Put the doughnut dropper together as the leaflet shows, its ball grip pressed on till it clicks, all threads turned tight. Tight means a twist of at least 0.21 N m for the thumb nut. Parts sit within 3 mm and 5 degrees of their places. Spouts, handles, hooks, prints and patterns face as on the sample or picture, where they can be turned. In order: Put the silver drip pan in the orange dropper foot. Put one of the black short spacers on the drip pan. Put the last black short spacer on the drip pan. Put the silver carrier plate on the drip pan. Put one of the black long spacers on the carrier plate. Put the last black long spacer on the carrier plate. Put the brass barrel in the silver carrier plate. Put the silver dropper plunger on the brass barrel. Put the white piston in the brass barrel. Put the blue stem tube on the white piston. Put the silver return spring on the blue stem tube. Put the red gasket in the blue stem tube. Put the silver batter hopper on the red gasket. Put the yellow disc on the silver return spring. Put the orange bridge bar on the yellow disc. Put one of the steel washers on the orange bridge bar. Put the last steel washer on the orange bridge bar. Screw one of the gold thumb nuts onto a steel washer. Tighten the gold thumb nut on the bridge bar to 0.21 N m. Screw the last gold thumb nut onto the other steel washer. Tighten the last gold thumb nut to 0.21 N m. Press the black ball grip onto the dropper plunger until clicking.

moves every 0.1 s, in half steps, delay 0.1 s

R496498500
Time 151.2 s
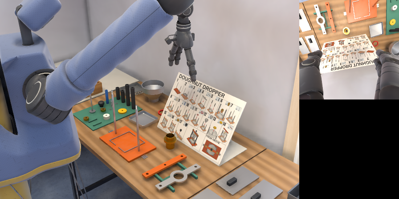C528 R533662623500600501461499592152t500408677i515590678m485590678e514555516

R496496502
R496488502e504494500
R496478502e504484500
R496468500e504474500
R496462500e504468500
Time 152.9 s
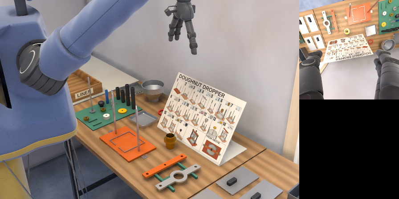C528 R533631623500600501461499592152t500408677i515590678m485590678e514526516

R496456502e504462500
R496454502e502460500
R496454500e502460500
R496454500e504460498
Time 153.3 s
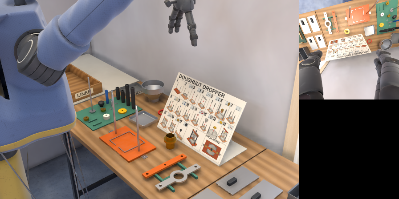C528 R533622623500600501461499592152t500408677i515590678m485590678e514517516

R496456502e504462500
R496456502e504464500
R496458502e504464500
R496456502e504462500
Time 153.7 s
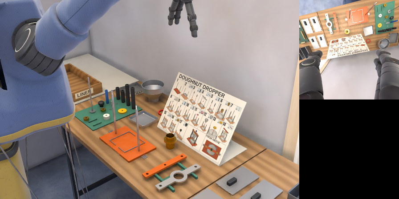C528 R533613623500600501461499592152t500408677i515590678m485590678e514508516

R496454500e502460500
R496456500e504462498
R496458502e504462500
R496462502e506464500
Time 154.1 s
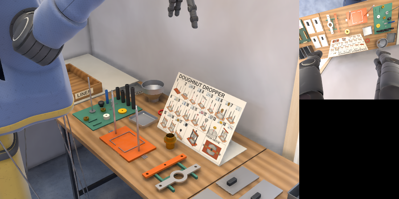C528 R533604623500600501461499592152t500408677i515590678m485590678e514499516

R496470502e508468500
R496478500e506480500
hold
hold
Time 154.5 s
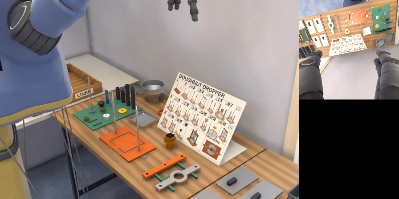C528 R533598623500600501461499592152t500408677i515590678m485590678e514491517

hold
R496494502
hold
R496496502
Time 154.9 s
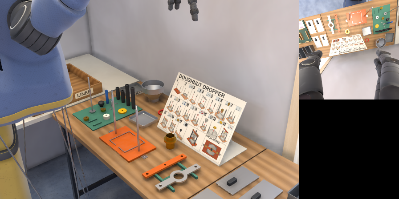C528 R533598623500600501461499592152t500408677i515590678m485590678e514491516

B495500504
B485501513
B471501525
B458500535
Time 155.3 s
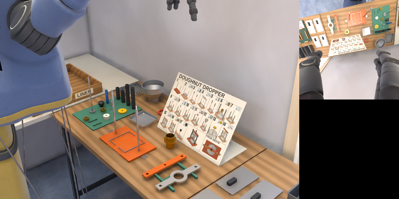C528 R531598625499600501460499592152t500408677i515590678m485590678e513491518

B448500544
B441500550
B438500553
B438500552
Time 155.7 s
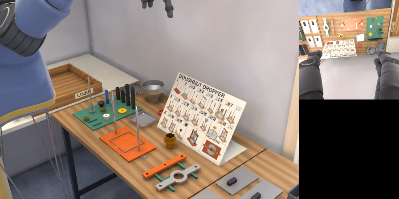C528 R503597636500600501449499586152t500408677i515590678m485590678e500491527

B441500550
B448500544
B458500536
B470501525
